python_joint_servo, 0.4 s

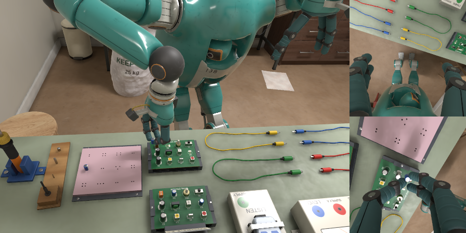R joints -34 120 57 114 -74 79 28, 407 -366 71, -8 -7 -99, -97 -21 10, 1, tips 0 -11 145, 12 10 147, -12 5 145. L joints 150 46 -82 89 -56 98 -12, 439 -2 297, 0 0 -100, 0 -100 0, 126, tips 0 75 145, 12 -74 147, -12 -74 147. Torso joints 362. Camera 815 -505 547, -67 32 -68, 37 93 7
right.servo_j([-0.596, 2.101, 1.003, 1.985, -1.298, 1.383, 0.495])
right.gripper.move(0.001)
right.move_thumb(0.000, -0.011, 0.145)
right.move_index(0.012, 0.010, 0.147)
right.move_middle(-0.012, 0.005, 0.145)
left.servo_j([2.617, 0.800, -1.430, 1.555, -0.981, 1.703, -0.215])
left.gripper.move(0.126)
left.move_thumb(0.000, 0.075, 0.145)
left.move_index(0.012, -0.074, 0.147)
left.move_middle(-0.012, -0.074, 0.147)
torso.move(0.362)

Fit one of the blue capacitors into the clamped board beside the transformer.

right.servo_j([-0.607, 2.218, 0.988, 2.025, -1.272, 1.307, 0.656])
right.gripper.move(0.000)
right.move_thumb(0.000, -0.006, 0.143)
right.move_index(0.012, 0.004, 0.145)
left.servo_j([2.616, 0.801, -1.430, 1.556, -0.981, 1.702, -0.214])
